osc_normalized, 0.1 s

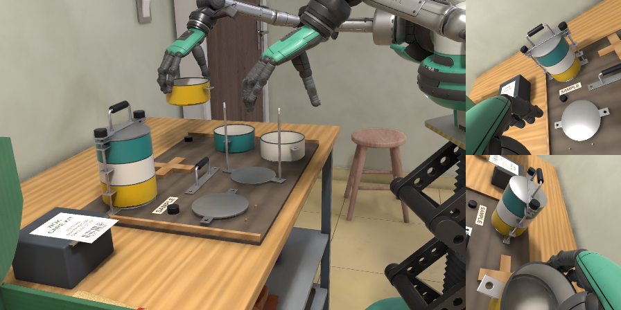R 681 -162 1021, -1 1 -100, 78 62 0, 96, tips 16 -14 122, 21 110 121, 4 108 124, -12 104 121, -28 102 104. L 504 198 1046, 0 1 -100, -100 8 0, 96, tips 15 12 123, 21 -106 124, 4 -106 125, -13 -107 122, -28 -104 102. Base. Camera 649 1037 1241, -6 -94 -33, -100 8 -5

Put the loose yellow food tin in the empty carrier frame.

[-0.083, 0.105, 0.042, -0.001, -0.002, 0.011, -0.95, 0.000, 0.000, 0.000, 0.000, 0.000, 0.000, 0.000, 0.000, 0.000, 0.000, 0.000, 0.000, 0.000, 0.000, 0.000, 0.000, 0.000, 0.000, 0.000, 0.000, 0.000, -1.00, 0.000, 0.000, 0.000, 0.000, 0.000, 0.000, 0.000, 0.000, 0.000, 0.000, 0.000, 0.000, 0.000, 0.000, 0.000, 0.000, 0.000, 0.000]
